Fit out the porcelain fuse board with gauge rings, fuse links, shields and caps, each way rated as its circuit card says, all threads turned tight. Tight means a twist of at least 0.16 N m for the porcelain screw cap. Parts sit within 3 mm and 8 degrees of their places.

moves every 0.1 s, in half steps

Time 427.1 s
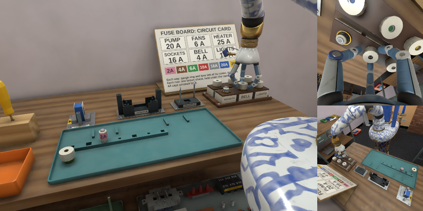C525 R586573452500600500593500536045t500470646i526515646m474515646e554475385

R500498500502388502500
R502498502502388500500e523486501
R500498500500386500500
R500498500500388500500
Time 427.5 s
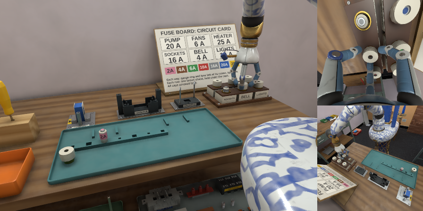C525 R586573452500600500537500593045t500469646i526515646m474515646e559471385

R500498500502388502500
R500498500502386502500
R500498500500386502500e525488501
R500498502500386500500
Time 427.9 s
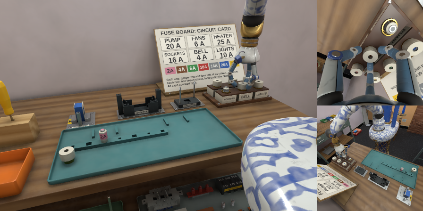C525 R586573452500600500458500591045t500469646i526515646m474515646e565467385

R500500500502386500500
R500498500502388500500
R502498500502388502500
R500498502500386500500
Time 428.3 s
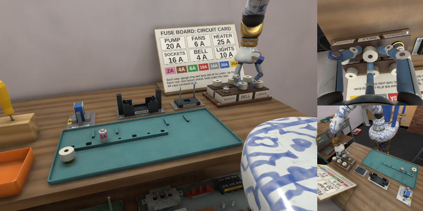C525 R586573452500600500405500531045t500469646i526515646m474515646e572465385

R500500500500388500500
R500498500502388500500e526494498
R502498500502388502500t500504500i497498500m504498500
R502498500500386500500
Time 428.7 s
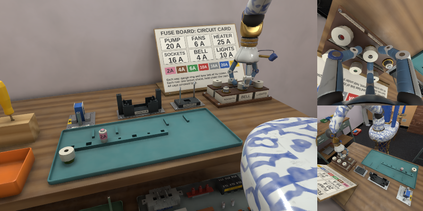C525 R586573452500600500412500452042t500471646i525514646m475515646e578464384

R500498500500412500500t500504500
R500500500500454500500t500504500i497498500m504498500
Rt500504500i497498500m499500500
Rt500504500i497498500m499500500
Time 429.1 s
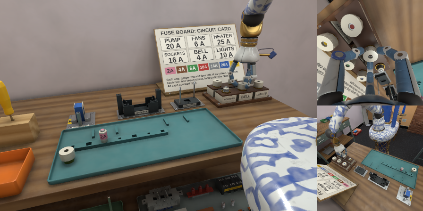C525 R586573452500600500431500427036t500475646i523513646m476513647e582463384

Rt500499500i499500500m502499500
R500500500t500508497i489494496m514493495
R500500500500508500500t500510496i486492494m517491493
R500500500500544500500t500513494i483490491m518490491
R500500500500582500500t500514494i480489490m520489490e471502500
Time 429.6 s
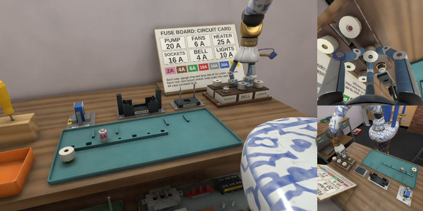C525 R586573452500600500423500437033t500477646i522512646m479513646e581463384

R500500498500602500500t500516492i477488487m523487487
R500500498500606500500t500518491i474488485m525485485
R500500500498606500500t500521490i472487483m527483483
R498500500498606500500t500521489i470487482m528483481
